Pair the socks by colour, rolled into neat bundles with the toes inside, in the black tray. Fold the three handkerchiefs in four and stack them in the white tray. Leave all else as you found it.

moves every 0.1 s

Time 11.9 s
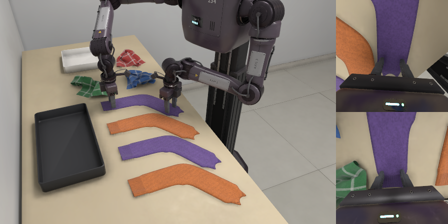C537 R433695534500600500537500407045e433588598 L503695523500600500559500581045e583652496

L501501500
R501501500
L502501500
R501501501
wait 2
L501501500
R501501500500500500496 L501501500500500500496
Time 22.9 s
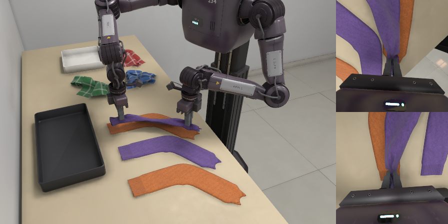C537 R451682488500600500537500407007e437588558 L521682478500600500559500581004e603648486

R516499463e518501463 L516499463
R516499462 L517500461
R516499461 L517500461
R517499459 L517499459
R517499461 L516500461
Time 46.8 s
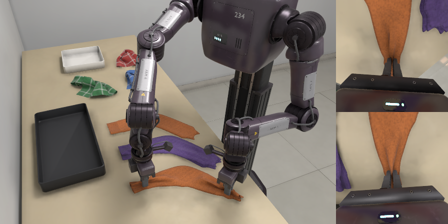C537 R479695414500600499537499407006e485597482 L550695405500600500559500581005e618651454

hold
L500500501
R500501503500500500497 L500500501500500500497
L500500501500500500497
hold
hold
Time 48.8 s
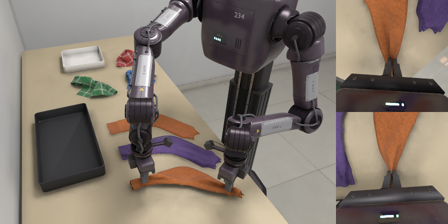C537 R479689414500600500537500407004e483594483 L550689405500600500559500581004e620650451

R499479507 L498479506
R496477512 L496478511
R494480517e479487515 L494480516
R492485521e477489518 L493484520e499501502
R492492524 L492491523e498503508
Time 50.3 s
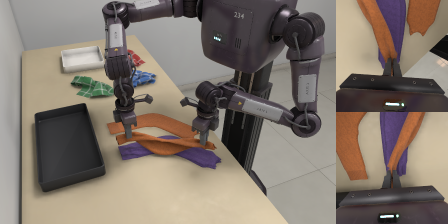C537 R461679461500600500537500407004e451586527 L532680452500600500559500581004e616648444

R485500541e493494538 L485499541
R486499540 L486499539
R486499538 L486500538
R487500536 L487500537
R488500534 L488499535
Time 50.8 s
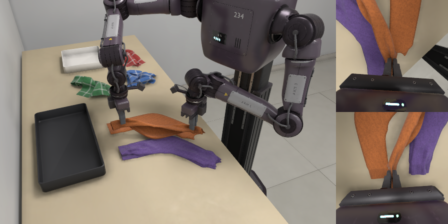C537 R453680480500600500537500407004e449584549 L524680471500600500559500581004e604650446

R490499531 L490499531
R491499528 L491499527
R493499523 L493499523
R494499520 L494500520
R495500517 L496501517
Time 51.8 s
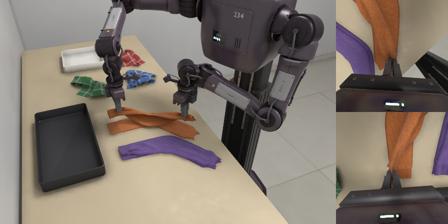C537 R446681502500600500537500407004e453583569 L517681493500600500559500581004e591651453

R500501504 L501502504
hold
hold
hold
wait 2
R502499500
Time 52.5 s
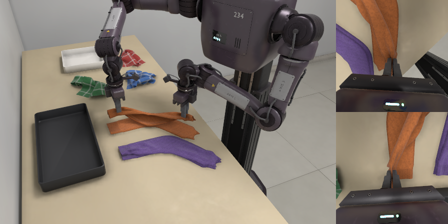C537 R446682503500600500537500407004e453583570 L517682494500600500559500581004e591651454

R502499498 L502500500
R502499498
hold
hold
hold
Re499497498
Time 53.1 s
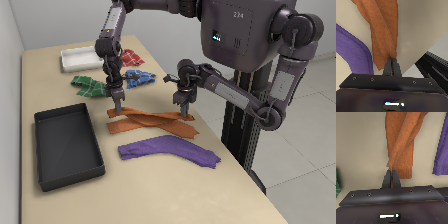C537 R446682502500600500537500407004e453583569 L517682494500600500559500581004e591651454

R501495500e499493498 L502496500e498495500
R501487500e500487499 L502488499e498488500
R502480500e500482500 L501480499e498482501
R502475500e500479500 L501476500e497479501
R501474501e500478500 L502475501e497479500
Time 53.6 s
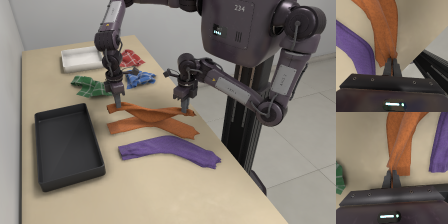C537 R446675502500600500537500407004e453575569 L517675494500600500559500581004e591644453

R501478500e500480499 L502478500e498480501
R502485500e499482498 L501485499e501481503
R501493500e499489497 L501493500e502488504
R501498500
hold
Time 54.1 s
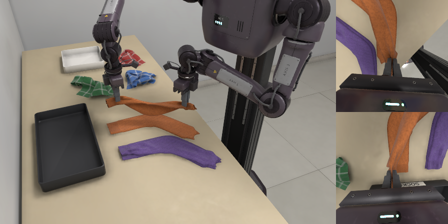C537 R446667502500600500537500407004e453568569 L517667494500600500559500581004e591636454

L501499500
hold
hold
hold
hold
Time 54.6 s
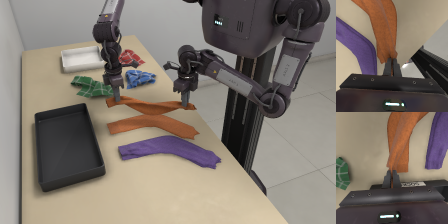C537 R446667502500600500537500407004e453568569 L517667494500600500559500581004e591636454

hold
B498498500
B489492501
B477484501
B469478501
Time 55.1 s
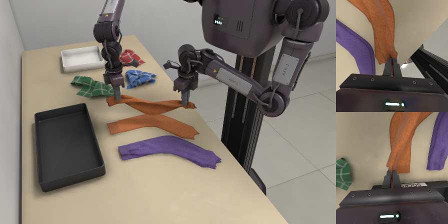C537 R447667506500600501538500407004e453568575 L518668498500600501559499581004e592636460

B470479500
B479486500
hold
hold
hold
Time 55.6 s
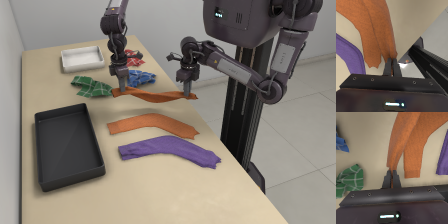C537 R449667521500600499538499407004e455568585 L520667512500600499559501581004e595636470

hold
hold
hold
hold
hold
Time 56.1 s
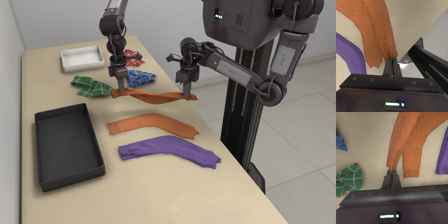C537 R449667519500600499538499407004e455568586 L520667511500600500559500581004e594636470

hold
hold
hold
hold
hold
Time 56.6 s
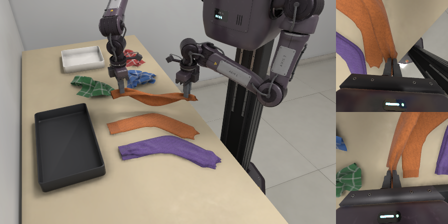C537 R449667518500600500538500407004e455568585 L520667510500600500559500581004e594636470

hold
hold
hold
hold
hold
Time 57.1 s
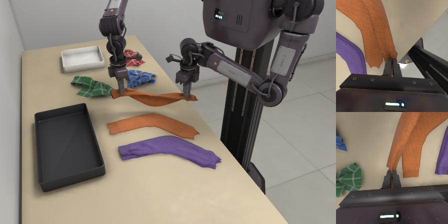C537 R449667518500600500538500407004e455568585 L520667510500600500559500581004e594636470

hold
R502503501 L501503500
R502508502 L501508500
R501511502 L502510500
R501511500 L502511500
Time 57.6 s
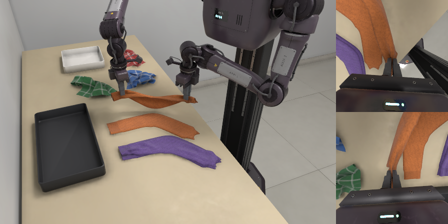C537 R449671519500600500538500407004e455569585 L520671510500600500559500581004e595636471

R501512496 L501513497
R501513493 L500513493
R501510491 L501510490
R501506490 L501507490
R501505489 L501506490
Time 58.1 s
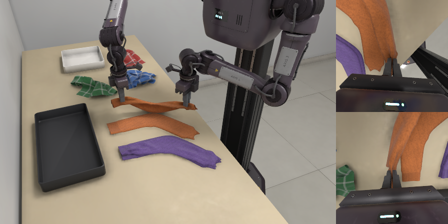C537 R449676515500600500538500407004e454571580 L520676506500600500559500581004e599637473

R501505489 L501506489
R500505488 L500506487
R500506487 L500506486
R500507485 L501507486
R500507485 L501508486
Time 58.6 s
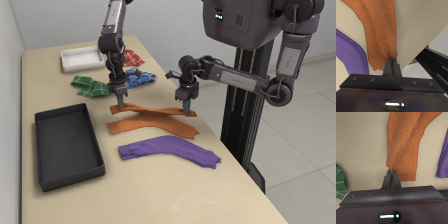C537 R448681507500600500538500407004e452574572 L519681498500600500559500581004e602638473

R501508485 L500508485
R501509485 L500509485
R501509485 L501510485
R501510486 L500510486
R500510488e500503481 L500510488
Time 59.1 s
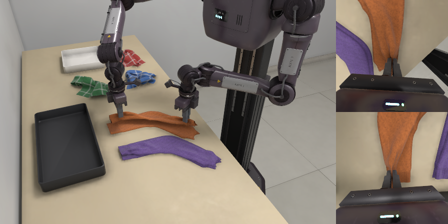C537 R448687499500600500538500407004e452578563 L519687490500600500559500581004e605638476

R500509490e501504484 L500509489
R500508490e502507487 L501509490
R501509491e502507486 L501510491
R501510491 L501511491
R501511492 L501511491
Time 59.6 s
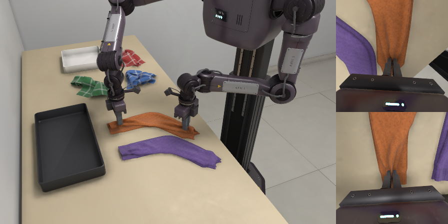C537 R447693493500600500538500407004e453581555 L518692485500600500559500581004e606638479

R501507495 L501507495
hold
L501499500
hold
hold
hold
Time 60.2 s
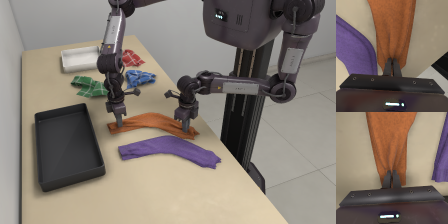C537 R447694493500600500538500407004e453582554 L518694484500600500559500581004e606638480

R501501501 L501502501
R501503502500500500521 L501503502500500500522
R501503502 L501502502
hold
hold
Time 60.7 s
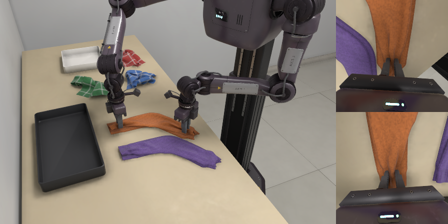C537 R447695493500600500538500407024e454582554 L518695484500600500559500581019e606638481

L501501500
R501501500
R501501500501500500527 L502501500500500500527
hold
hold
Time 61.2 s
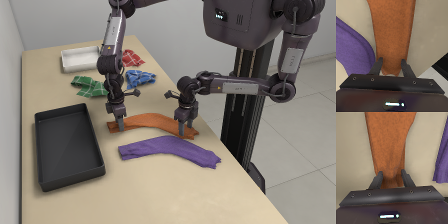C537 R447695493500600500538500407052e454582553 L518695484500600500559500581052e606638481

hold
hold
R500497501 L502497500
R501492501 L502492500
R501484501 L501485500
R501477500 L501478500
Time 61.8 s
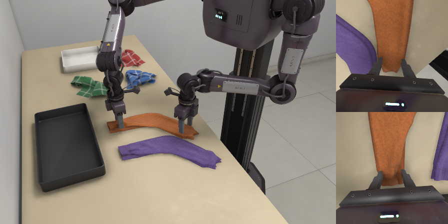C537 R447691493500600501538501407052e453581554 L518691484500600500559500581053e606638479

R501471499 L502473500
R502471500 L502472500
R502481500 L501481500
hold
hold
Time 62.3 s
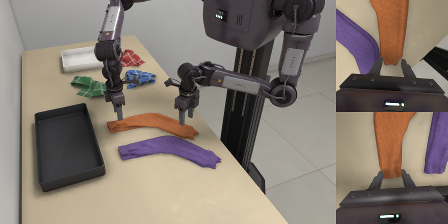C537 R447681493500600500538500407052e452576558 L518681484500600500559500581053e604637473

L501500500
hold
hold
hold
R502499501
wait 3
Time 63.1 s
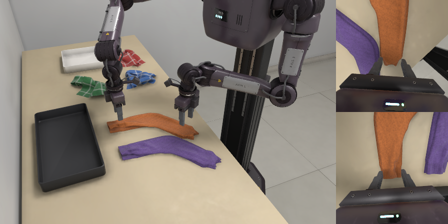C537 R447681493500600501538500407052e452576558 L518681484500600500559500581053e605637473

R501497500e500497499 L501498500
R501492500e500490498 L501492500e499494502
R501485500e500484498 L501485500e499486502
R502478500e500480499 L502479500e499480501
R502473500e500477500 L502474500e498478499
